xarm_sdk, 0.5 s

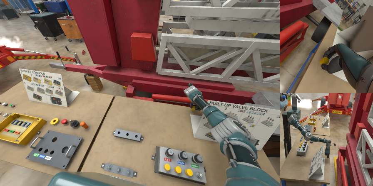R 633 -355 54, 1 1 -100, -2 -100 -1, 20, tips 15 29 124, 24 65 125, 6 64 125, -10 42 57, -21 40 52. Base. Camera 132 10 733, 64 13 -76, 19 -98 0
arm.set_servo_cartesian([632.6, -355.2, 54.3, -179.7, -0.8, -1.1])
arm.set_gripper_position(180)
arm.move_thumb(15.2, 28.9, 124.3)
arm.move_index(23.7, 64.8, 125.4)
arm.move_middle(5.6, 63.6, 125.2)
arm.move_ring(-10.0, 41.6, 57.3)
arm.move_little(-21.3, 40.1, 52.1)
base.move(0.0, 0.0, 0.0)

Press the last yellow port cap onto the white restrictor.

arm.set_servo_cartesian([588.1, -259.9, 130.9, -179.9, -0.8, 26.6])
arm.set_gripper_position(43)
arm.move_thumb(16.2, 47.9, 118.3)
arm.move_index(22.7, 54.8, 122.4)
arm.move_middle(5.6, 54.6, 121.2)
arm.move_ring(-9.9, 43.0, 55.9)
arm.move_little(-21.5, 41.5, 50.7)
base.move(0.1, 0.0, 0.0)
